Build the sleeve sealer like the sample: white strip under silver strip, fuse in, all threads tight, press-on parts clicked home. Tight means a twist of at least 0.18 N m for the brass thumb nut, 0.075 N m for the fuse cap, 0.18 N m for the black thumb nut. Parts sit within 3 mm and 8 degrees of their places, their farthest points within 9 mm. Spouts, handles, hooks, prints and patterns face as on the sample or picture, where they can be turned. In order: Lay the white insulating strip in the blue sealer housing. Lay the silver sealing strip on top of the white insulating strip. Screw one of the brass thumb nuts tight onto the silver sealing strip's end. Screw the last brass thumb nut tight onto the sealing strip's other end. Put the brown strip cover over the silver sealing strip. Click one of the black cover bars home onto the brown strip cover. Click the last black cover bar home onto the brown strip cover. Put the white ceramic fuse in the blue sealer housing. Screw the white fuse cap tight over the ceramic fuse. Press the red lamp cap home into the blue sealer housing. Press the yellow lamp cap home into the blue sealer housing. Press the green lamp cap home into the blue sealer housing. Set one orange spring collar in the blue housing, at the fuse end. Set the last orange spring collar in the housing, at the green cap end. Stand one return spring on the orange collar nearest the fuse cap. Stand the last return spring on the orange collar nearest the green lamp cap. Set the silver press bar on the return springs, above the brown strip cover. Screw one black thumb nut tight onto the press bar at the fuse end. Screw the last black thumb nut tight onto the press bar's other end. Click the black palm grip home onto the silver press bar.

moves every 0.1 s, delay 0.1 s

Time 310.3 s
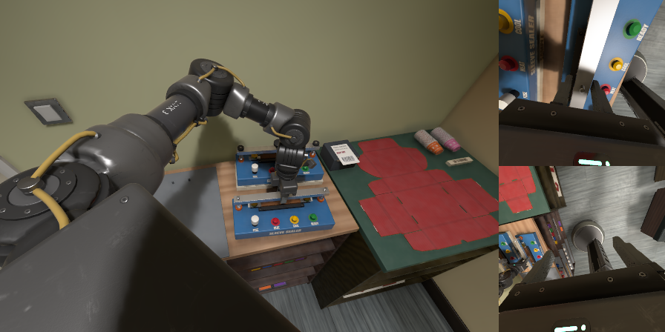C549 R605560245500600500523500403110e620486184 L527662356500600500511500401035e474565367 E540549

hold
L500491500
L500476499
L490468498500498500500
L471473495500496500500
L454483492500494500506
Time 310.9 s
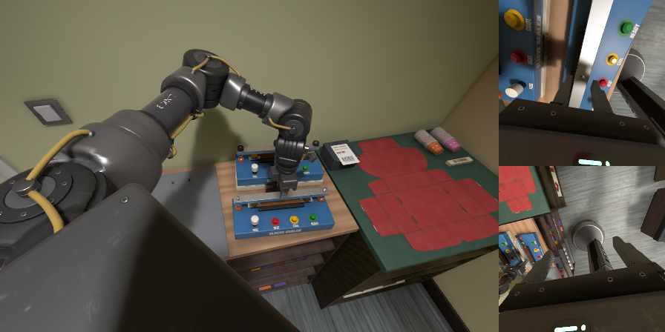C549 R605560245500600500523500403110e619486184 L522653355500600500514500401035e468559368 E540549

L444491491500493500500
L442496491499493500500
L443499491499493501500e447497501
L444500490500493501500e448497498
L444500490500493501500e447499494
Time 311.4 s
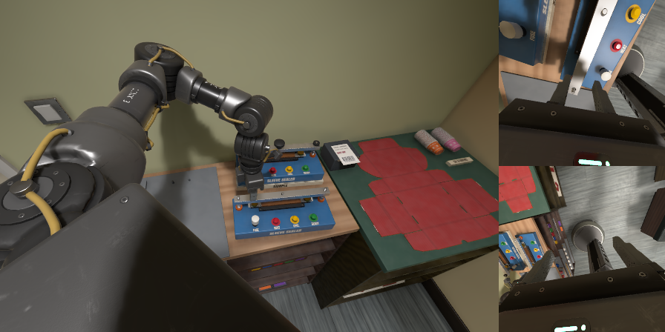C549 R605560245500600500523500403110e620486183 L494650350500600500526500403041e443557370 E540549

L443502490500493500500e442501490
L443506490500493500500
L442510490500493500500
L444510491500494500500
L444511491500493500500
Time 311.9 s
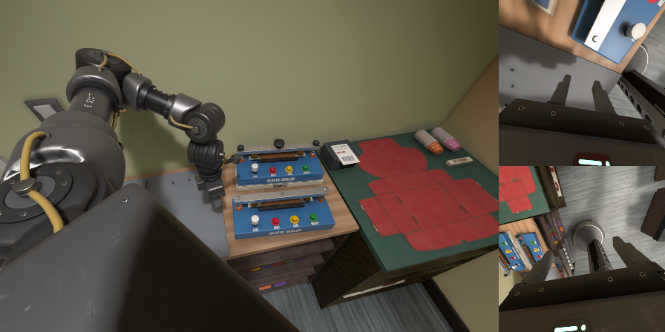C549 R605560245500600500523500403110e620486183 L466653346500600500537500407041e413559362 E540549

L444511490500493500500
L445511490500493501500
L444511490500493501500
L445511491500493500500
L444511491500493500500
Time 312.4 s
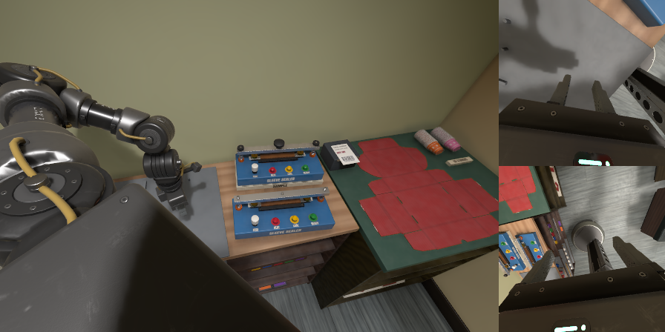C549 R605560245500600500523500403110e620486183 L437659341500600500548500413041e385557343 E540549

L444511491500494500500
L444511491500494500500e463488452
L443511491500493500500
L445511490500493500500
L445511490500493500500
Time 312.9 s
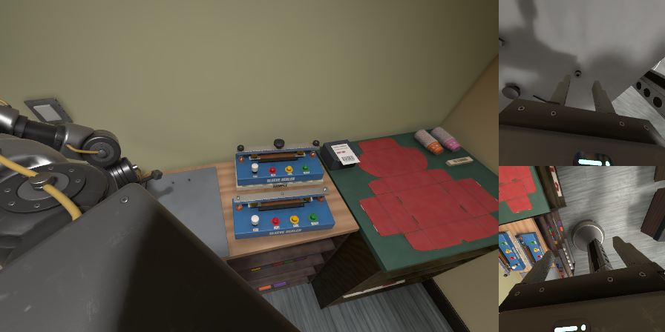C549 R605560245500600500523500403110e620486184 L409664337500600500558500419041e368551321 E540549

L444511491500493500500e482491462
L448511492501493500500
L453512492501494500500
L465514494500496500500
L479518496
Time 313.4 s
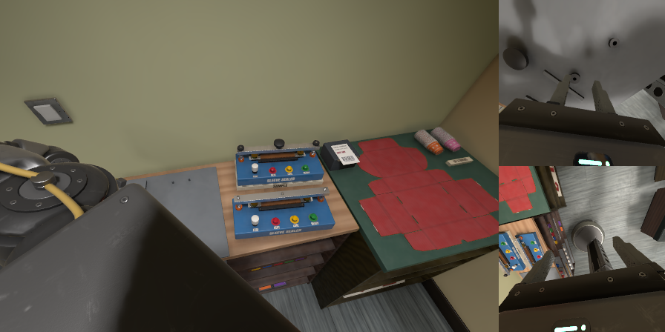C548 R605560245500600500523500403110e620486184 L385671332500600500567500425041e362548308 E540549

L492516499500499500500
L498508501
hold
hold
hold
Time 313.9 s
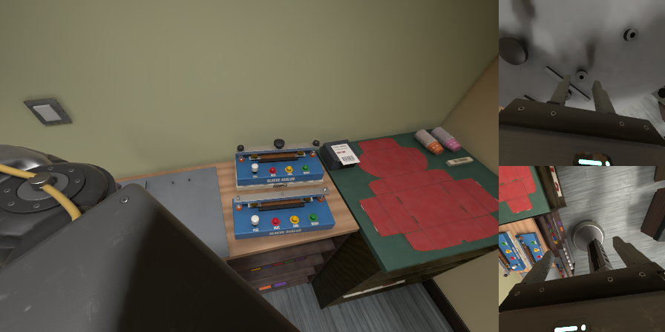C549 R605560245500600500523500403110e620486183 L382675332500600500567500426041e363550309 E540549

hold
hold
L501501500
hold
hold
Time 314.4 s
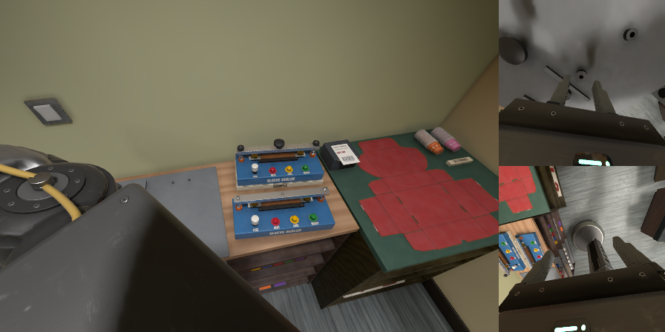C549 R605560245500600500523500403110e620486183 L382675332500600500567500426041e363550309 E540549

hold
L500507501
L500514501e503509507
L499517502e506509513
L499516501e513501530
L500511500e515497533
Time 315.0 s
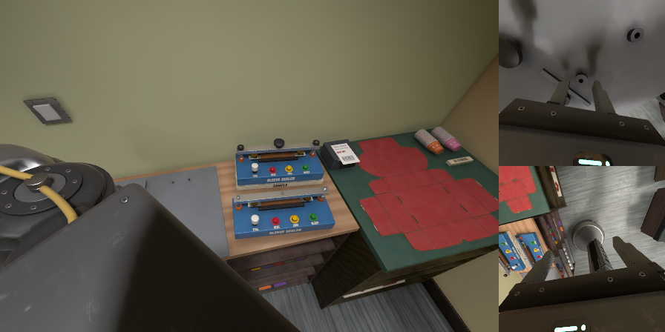C549 R605559245500600500523500403110e620486183 L382680333500600500567500426041e366553316 E540549

L501506498e510498520
Le504500507
hold
hold
L499500500500500500478
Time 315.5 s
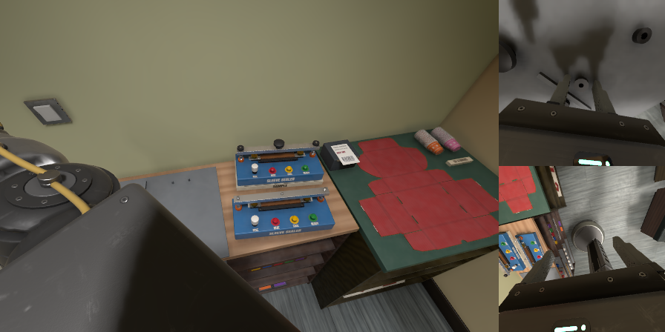C549 R605560245500600500523500403110e620486184 L382683332500600500567500426041e368553322 E540549

hold
hold
L501500500
hold
hold
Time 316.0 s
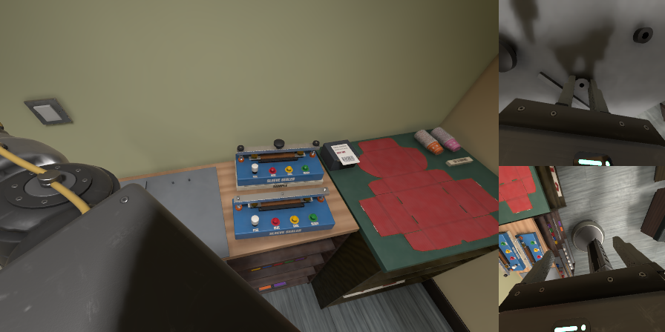C549 R605560245500600500523500403110e620486183 L382683332500600500567500426025e369553322 E540549

L500500500500500500493
hold
hold
Re499500500 L503486500500499500500e496490492
L509473501500497500500e495480489
L524471504500491500500e498483494
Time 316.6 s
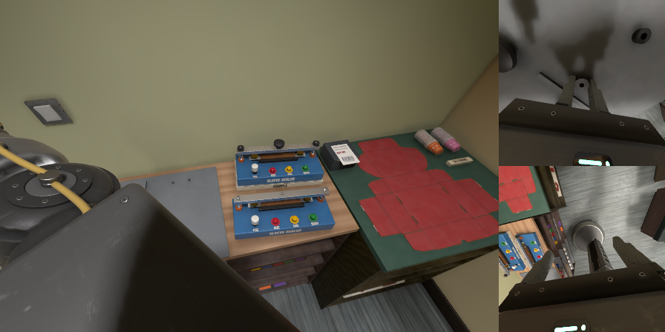C549 R605560245500600500523500403110e620486183 L383679332500600500568500427025e367549319 E540549

L541477507500485500500
L552482509500482500500
L554484511500481500500
L554486511499481500500
L554486510499481500500
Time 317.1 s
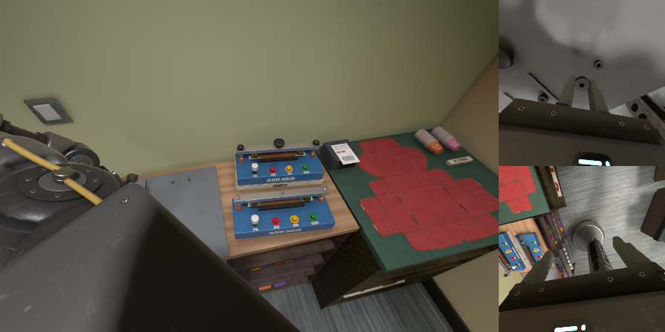C549 R605559245500600500523500403110e619486183 L405668337500600500585500447025e370549325 E540549

L554486509500481500500
L554485509500481500500
L554485510500481500500
L554486510500481500500
L554486510500481500500e540514539
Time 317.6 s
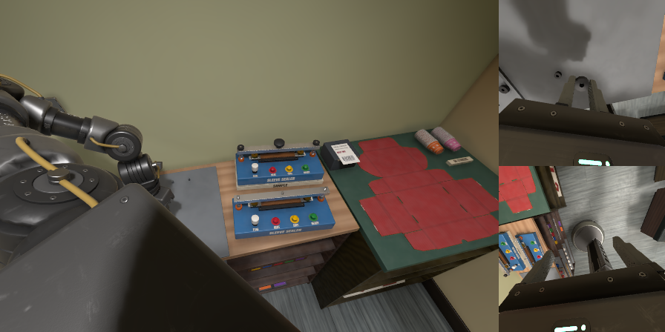C549 R605559245500600500523500403110e619486183 L432661341500600500597500478025e383557341 E540549

L554486510500481500500e545510539
L554485510500481500500e550505538
L554485509499481500500
L554485510500480500500
L553485509500481501500
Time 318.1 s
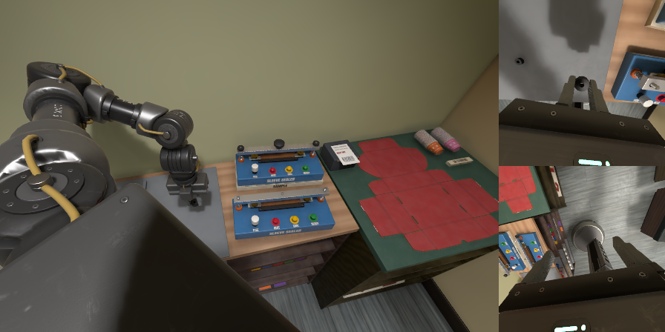C549 R605560245500600500523500403110e620486183 L459654346500600500599500510025e407561359 E540549

L553485509500481500500e559489525
L552486509500481500500e557480522
L548489509500483500500e554480516
L541495507500486500500e543487511
L525506505500491499500e527497505
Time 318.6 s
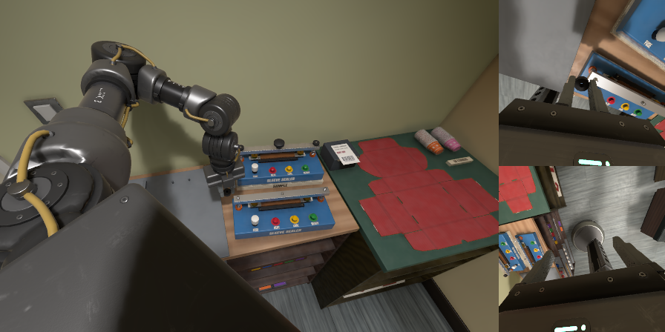C549 R605560245500600500523500403110e619486183 L485648351500600500592500540025e435554369 E540549

L509516502500496499500
L500513501
L499506500
L499501500500500500500
hold
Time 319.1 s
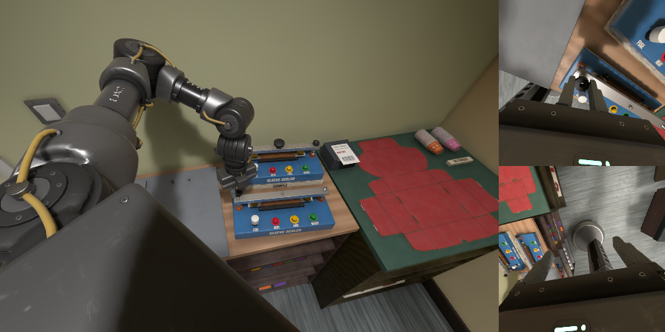C549 R605559245500600500523500403110e620486183 L489652352500600500589500546025e438555369 E540549

L501499499
L501501499
L499503500
L498505500
L499505500
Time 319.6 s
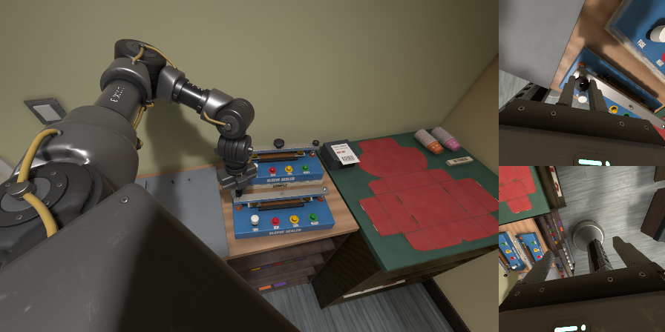C549 R605560245500600500523500403110e619486183 L489653352500600500589500546025e438556369 E540549

L500505500
L501505500
L500505500
L500505500
L500504500
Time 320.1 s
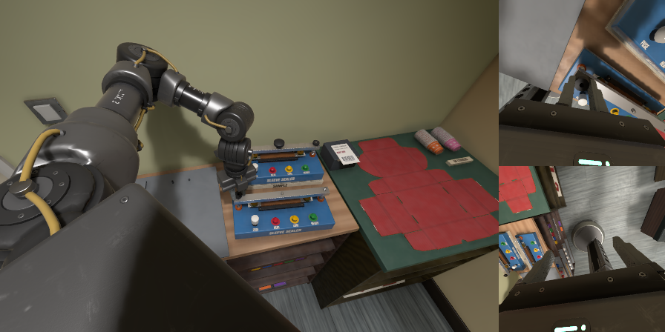C549 R605560245500600500523500403110e619486183 L489655352500600500589500545025e438558369 E540549

L500504500
L501503499
L500500500
hold
hold
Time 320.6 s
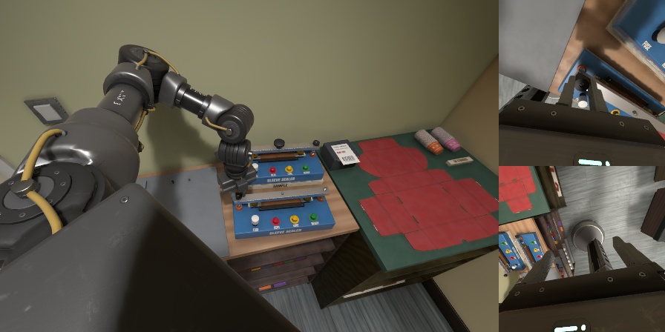C549 R605560245500600500523500403110e619486183 L489656352500600500589500546025e438558369 E540549

hold
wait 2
L500500500500504500500
L500500499500523500500
L500500499500544500500
L500500499500557500500
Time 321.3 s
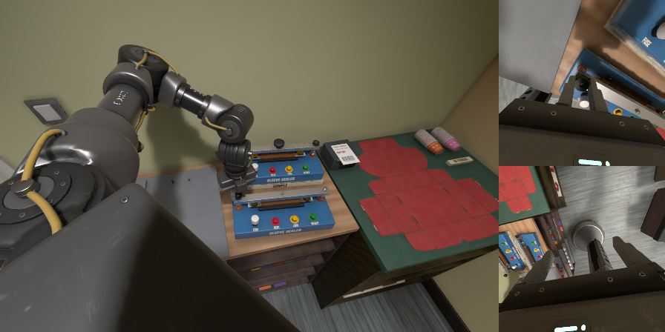C549 R605560245500600500523500403110e619486183 L489656352500600500599500517025e438558369 E540549

L500500499500559500504e502495501
L500500499500560500500
L500500499500560500500
L500500499500561500500
L500500500500561500500e501495501
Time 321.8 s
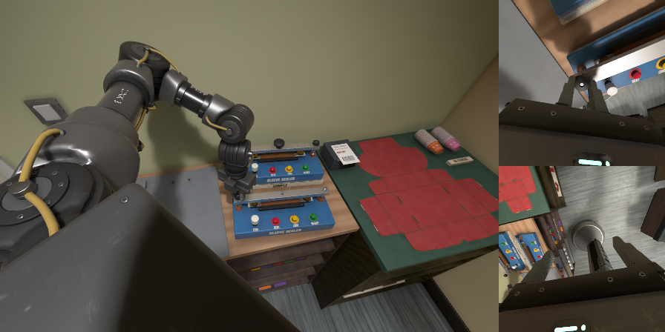C549 R605559245500600500523500403110e619486183 L489656352500600500572500431025e439557369 E540549

L500499500500560500500
L500499500500559500500
L500499500500559500500
L500499500500560500500e502494501
L500499500500561500500
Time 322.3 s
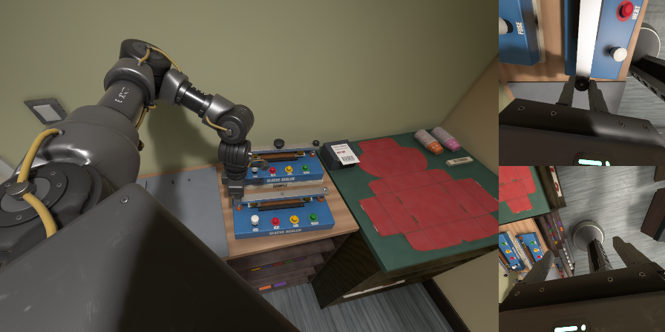C549 R605560245500600500523500403110e619486183 L489656352500600500467500406025e440555369 E540549

L500499500500561500500
L500499500500560500500
L500499500500558500500e502494501
L500499500500549500500
L500499500500539500500
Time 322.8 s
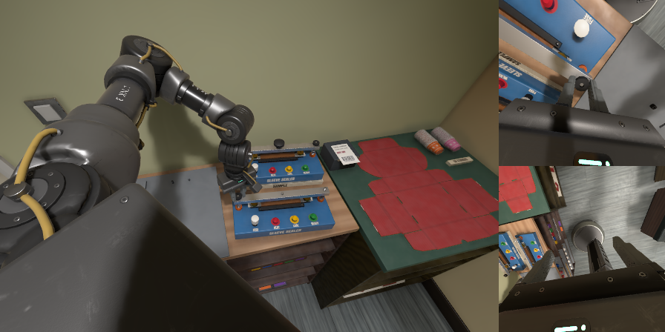C549 R605560245500600500523500403110e620486183 L489657352500600500405500469025e441554370 E540549

L500499500500522500500
hold
hold
hold
L500499500500500500510
hold
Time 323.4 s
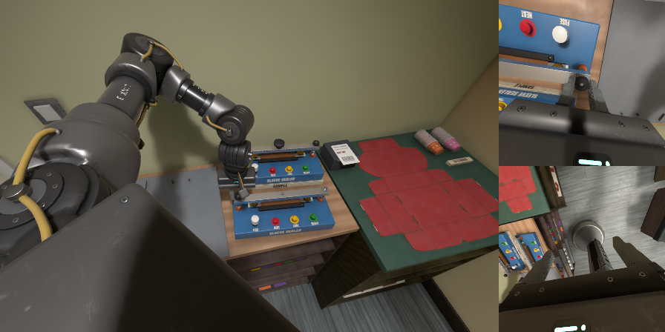C549 R605560245500600500523500403110e620486183 L489657352500600500400500496025e441553370 E540549

hold
hold
hold
hold
L500500500500488500500
L500500500500466500500
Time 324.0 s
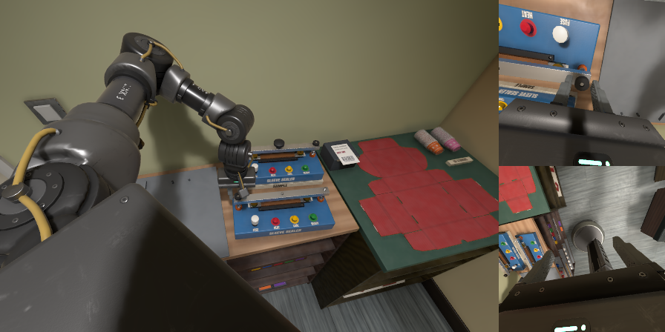C549 R605560245500600500523500403110e620486183 L489656352500600500400500491035e441553370 E540549

L500500500500448500500
L499500500500440500500e497502500
L500500500500440500500
L500500500500440500500
L500500500500440500500e499502500
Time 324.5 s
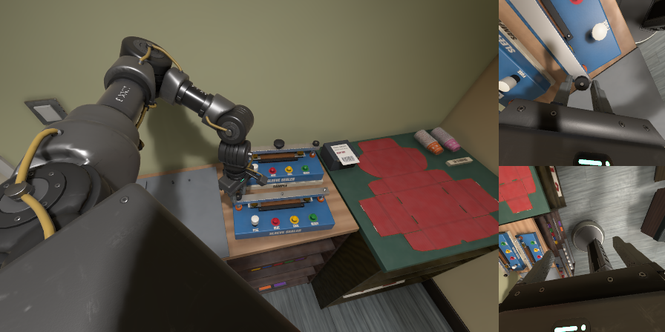C549 R605560245500600500523500403110e620486183 L489657352500600500452500412035e440556370 E540549

L500500500500440500500
L500499500500440500500
L500500499500440500500
L500500499500441500500e500501500
L500500500500440500500
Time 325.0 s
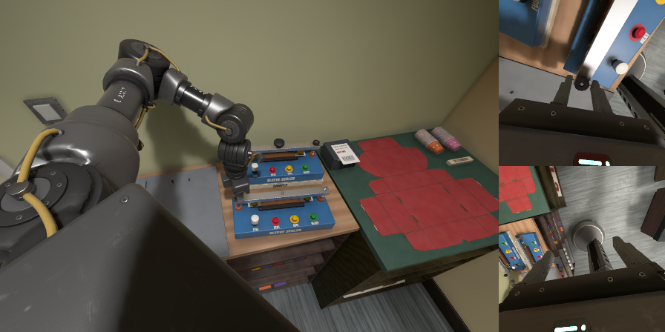C549 R605559245500600500523500403110e619486183 L489656352500600500552500414035e439556369 E540549

L500499500500440500500
L500500500500439500500
L500500500500440500500
L500500500500440500500e500501500
L500500500500439500500
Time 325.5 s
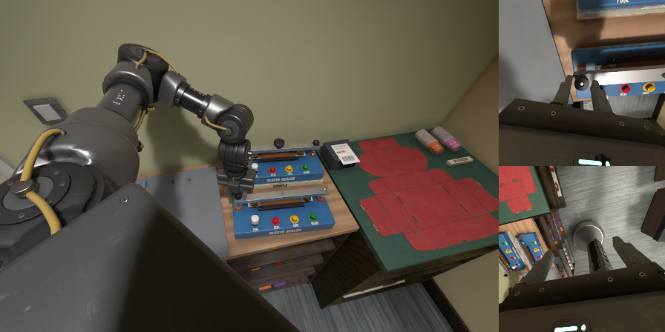C549 R605559245500600500523500403110e619486183 L489656352500600500600500501035e438558369 E540549

L500500500500439500500
L500500500500440500500
L500500500500440500500
L500500500500440500500e500501500
L500500500500441500500
